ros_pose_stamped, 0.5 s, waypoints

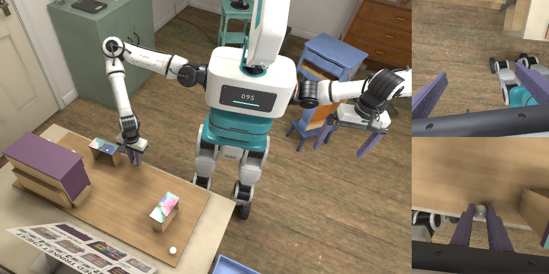R 251 -441 45, 0 0 -100, -21 -98 0, 23. L 340 299 467, 0 0 -100, 0 -100 0, 128. Base. Camera 944 -82 1106, -65 -4 -75, -16 98 8
right_pose: {position: {x: 0.2514, y: -0.4413, z: 0.0452}, orientation: {x: -0.995, y: 0.103, z: -0.001, w: 0.001}}
right_gripper: {position: 0.0231}
left_pose: {position: {x: 0.3404, y: 0.2995, z: 0.4669}, orientation: {x: 1.000, y: 0.000, z: 0.000, w: 0.000}}
left_gripper: {position: 0.1280}
base: {forward: 0.0000, left: 0.0000, turn_left: 0.000}

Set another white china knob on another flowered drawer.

right_pose: {position: {x: 0.2506, y: -0.4735, z: 0.1415}, orientation: {x: -0.978, y: 0.211, z: -0.002, w: 0.002}}
right_gripper: {position: 0.0003}
left_pose: {position: {x: 0.3402, y: 0.2995, z: 0.4670}, orientation: {x: 1.000, y: 0.000, z: 0.000, w: 0.000}}
